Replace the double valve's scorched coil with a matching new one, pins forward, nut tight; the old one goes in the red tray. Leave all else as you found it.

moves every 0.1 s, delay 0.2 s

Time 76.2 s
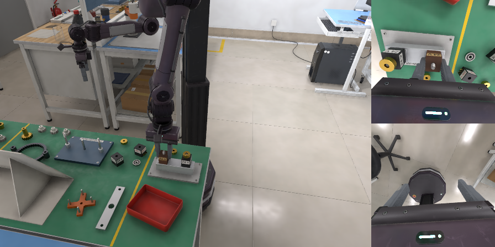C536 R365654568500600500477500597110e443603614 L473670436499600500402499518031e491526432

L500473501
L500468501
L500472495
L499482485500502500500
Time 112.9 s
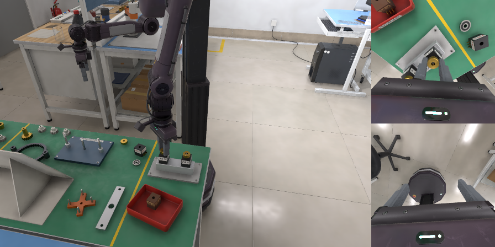C536 R365654568500600500477500597110e443603614 L473664436500600500454500589025e492521433

L499500502499558500500
L499500502500558500500e501501500
L499500502500559500500
L499500502500559500500
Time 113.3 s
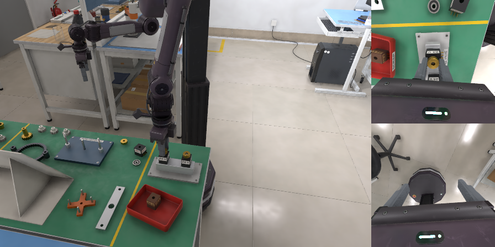C536 R365654567500600500477500597110e443603614 L473664435500600500541500591025e492520433

L500500502500558500500
L500500502500558500500
L500500502500558500500
L500500503500558500500
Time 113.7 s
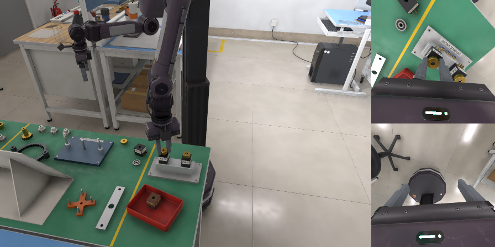C536 R365654568500600500477500597110e443603614 L473664435500600499597500525025e491520433

L500500503500558500500
L500500502501558500500
L500500502500558499500
L500500502500559500500
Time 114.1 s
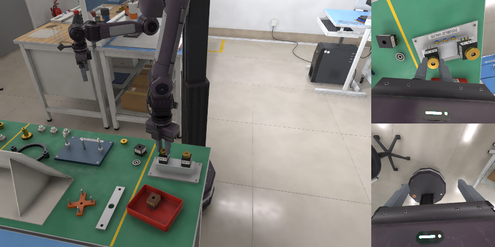C536 R365654567500600500477500597110e443603614 L473664435500600499580500440025e491520433

L500500502500559500500
L500500502500558500500
L500500502500558500500
L500500502500558500500e501501500
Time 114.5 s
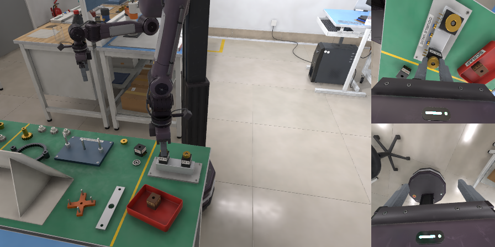C536 R365654568500600500477500597110e443603614 L473664435500600499503499400025e490520433

L500500502500558499500
L500500502500554499500
L500500502500534500500
hold
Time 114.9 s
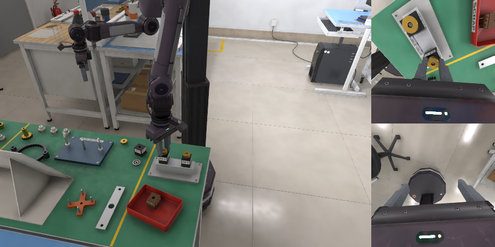C536 R365654568500600500477500597110e443603614 L473664436500600499419500442025e490520433

hold
hold
L501499501500500500500
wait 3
L500499501500497500511
L500499502500492500500
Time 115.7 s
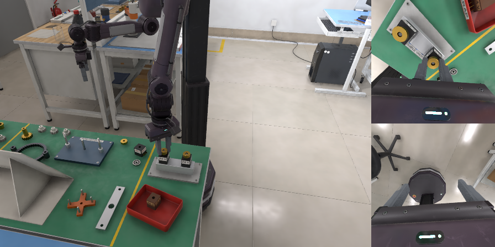C536 R365654568500600500477500597110e443603614 L473664436500600499413500451025e489520433

L500499502500482500500
L500500502500471501500
L501500501500458501500
L501499501500448500500
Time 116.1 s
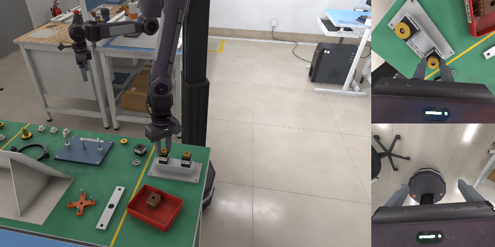C536 R365654567500600500477500597110e443603614 L473664436500600499421500439035e489520433

L501499501500444500500
L501499501500443500500
L501499500500443500500
L501499501500443500500
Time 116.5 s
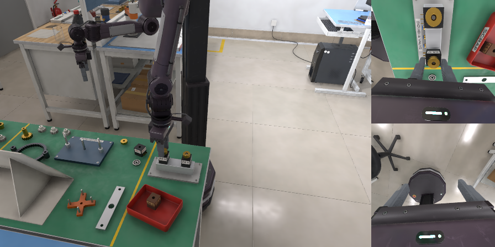C536 R365654568500600500477500597110e443603614 L473664436500600500483500401036e490520433

L501499501500443500500
L500499501500443501500
L501499501499443500500
L501499502500443500500
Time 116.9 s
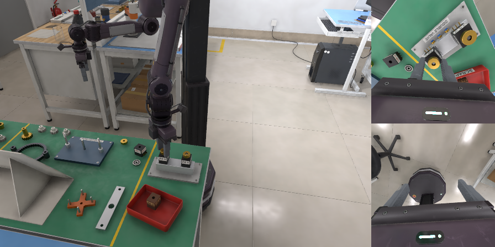C536 R365654568500600500477500597110e443603614 L473664436500600500566500424036e490520433

L500500502500443500500
L501499501500443500500
L501499501500443500500
L501499501499443500500
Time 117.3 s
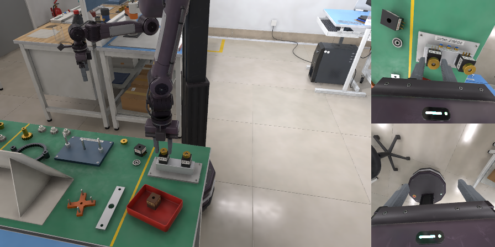C536 R365654568500600500477500597110e443603614 L473664436500600500599500513036e491521433

L501499501500443500500
L501499501500443500500
L500499500500443500500
L500500501500443501500
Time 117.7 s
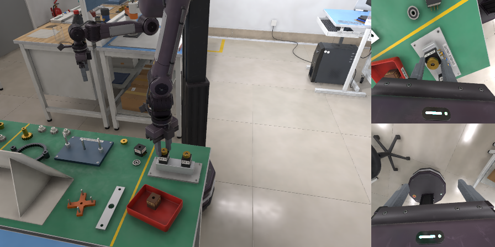C536 R365654568500600500477500597110e443603614 L473664436500600500553500585036e491521433

L501500501500443500500
L501499502500443500500
L501499502500443500500
L501499501500443500500
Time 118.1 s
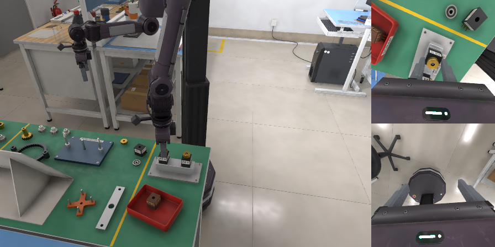C536 R365654568500600500477500597110e443603614 L473664436500600500479500598036e492521433

L500499501500443500500e505502501
L500499501500447500500
L500499501499467501500
hold
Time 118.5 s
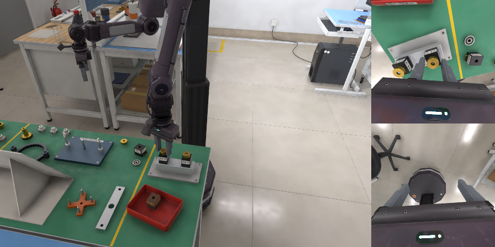C536 R365654568500600500477500597110e443602614 L473664436500600500407500537036e493521433

L501499501500499500500
hold
L501499501500500500500
L501499501500500500465
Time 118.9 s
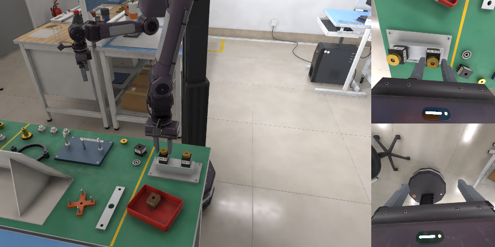C536 R365654568500600500477500597110e443602614 L473664436500600499402500518036e493521433

L501500501500503500500
L501500501500508500500
L501499502500517500500
L500499501500528500500
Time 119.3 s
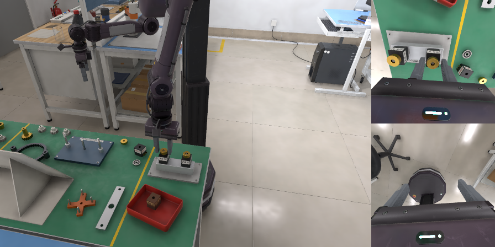C536 R365654568500600500477500597110e443602614 L473664436500600500402500522035e493521433

L499499501500541500500
L499499501500550500500
L499499501500554500500
L499499501500555500500
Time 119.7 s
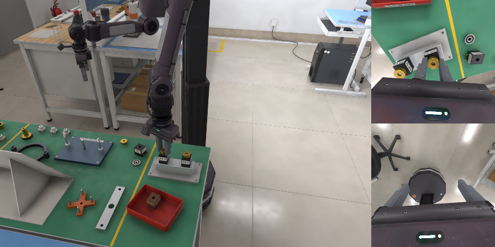C536 R365654568500600500477500597110e443602614 L473664436500600500425500566025e493521433

L499499502500555500500
L499499502500554500500
L499499502500554500500
L499499502500554500500
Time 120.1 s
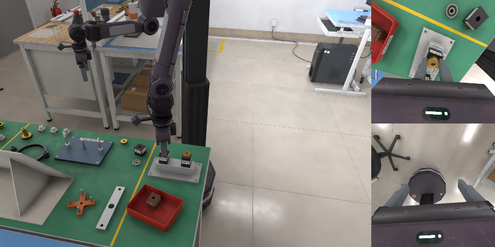C536 R365654567500600500477500597110e443602614 L473664435500600500500500600025e492521433

L499499502500555500500
L499499502500555500500
L499499503500555500500
L499499503500554500500
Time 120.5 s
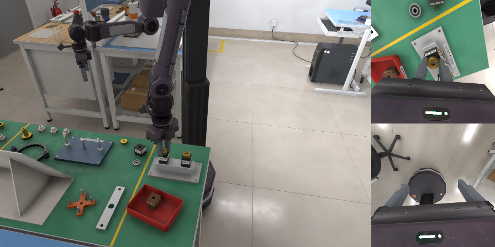C536 R365654567500600500477500597110e443602614 L473664435500600500574500567025e491521433

L499499503500554500500
L500499503500554500500
L500499503500555500500
L500499503500555499500
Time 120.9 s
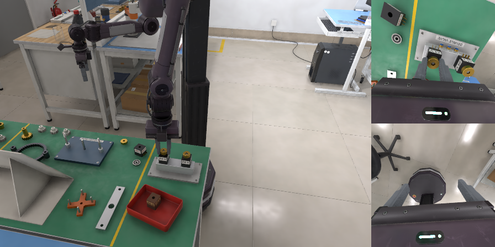C536 R365654567500600500477500597110e443602614 L473664435500600499599500490025e491521433

L500499503500555499500
L500499503500552500500
L500499503500539500500
L500499502500525500500
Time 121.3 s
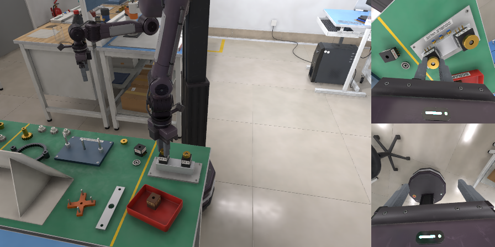C536 R365654567500600500477500597110e443602614 L473664435500600500551500414025e490521433

L500499502500519500500
L500499502500519500500
L501499502500519500500
L501499501500499500500
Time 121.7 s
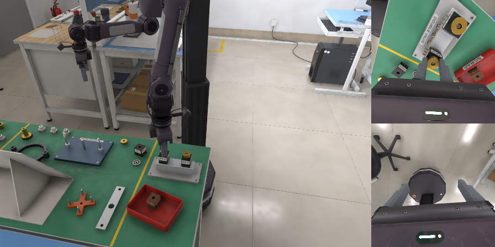C536 R365654568500600500477500597110e443602614 L473664435500600500523500403025e490521433

hold
L500499501
hold
hold
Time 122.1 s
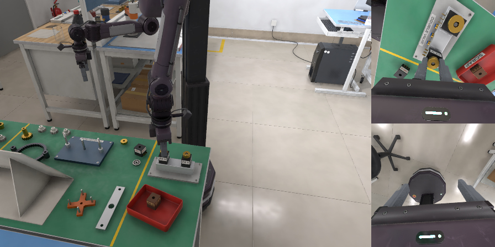C536 R365654568500600500477500597110e443602614 L473664435500600500520500402025e490521433

L500499501500510500500
L500499501500522500500
L501499501500530500500
L501499501500533500500
L501499501499530500500
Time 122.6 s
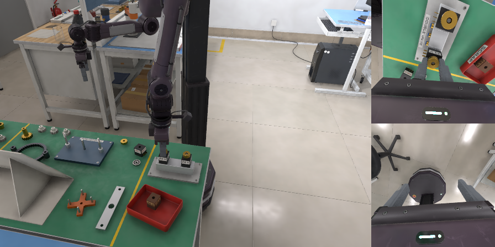C536 R365654568500600500477500597110e443602614 L473664435500600500492500400025e489521432

L501499501499526500500
L501499500500520500500
L501499500500514500500
L501499500499508500500
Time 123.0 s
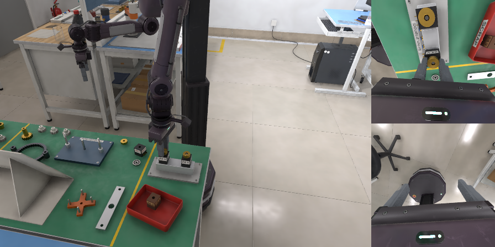C536 R365654568500600500477500597110e443602614 L473664436500600500458500409025e489521432

hold
hold
L500499500500500500535
hold
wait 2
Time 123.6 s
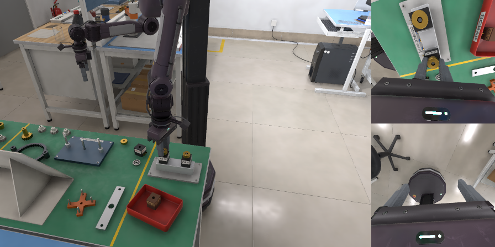C536 R365654568500600500477500597110e443602614 L473664436500600500449500414025e489521432

hold
hold
L501497502
L501488503
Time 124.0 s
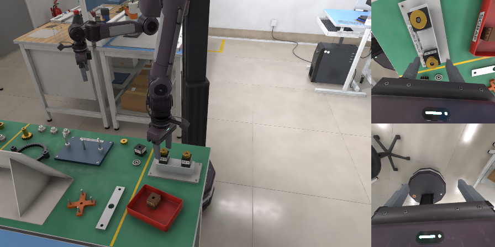C536 R365654567500600500477500597110e443602614 L473664435500600500449500414060e489520432

L502476504
L503463510
L504456520
L506457530
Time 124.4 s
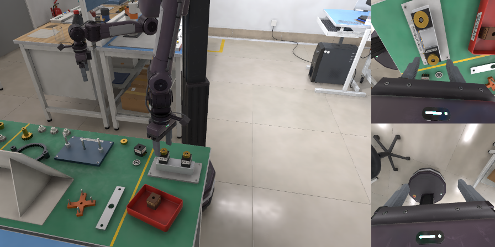C536 R365654567500600500477500597110e443602614 L473657436500600500449500414060e488510434

L507463535
L506473530
L505483522
L503492512e503494504
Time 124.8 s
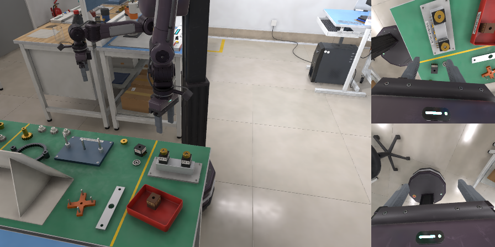C536 R365654568500600500477500597110e443602614 L475641447500600499449500414060e486497438

hold
hold
hold
hold
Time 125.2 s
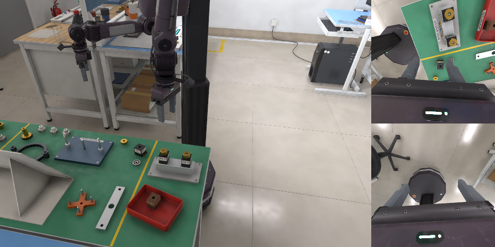C536 R365654567500600500477500597110e443602614 L476636453500600500449500414060e487493440

hold
hold
hold
hold
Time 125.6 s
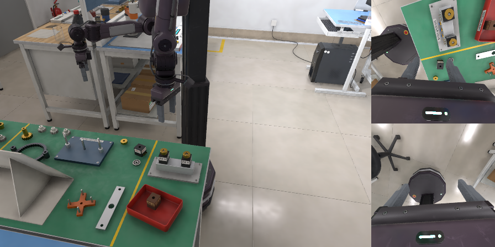C536 R365654568500600500477500597110e443602614 L476636453500600500449500414060e487493440

hold
hold
hold
hold
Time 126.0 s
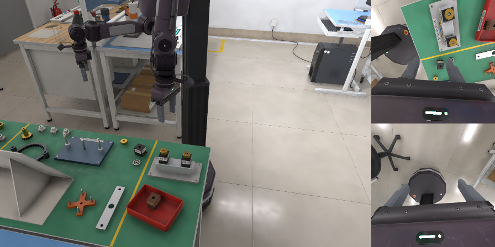C536 R365654567500600500477500597110e443602614 L476636453500600500449500414060e487493440

done
